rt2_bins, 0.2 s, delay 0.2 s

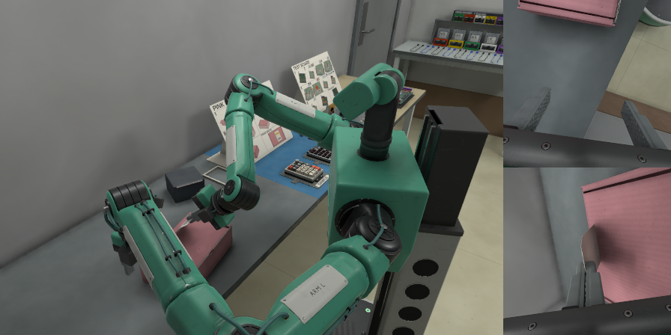R 525 106 159, 74 -21 -64, -62 16 -77, 0. L 552 346 179, 0 0 -100, -96 28 1, 90. Base. Camera 215 869 812, 15 -84 -52, -98 -18 0

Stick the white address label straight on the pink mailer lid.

0 118 131 116 128 128 128 254 128 128 128 128 128 128 45 128 128 128
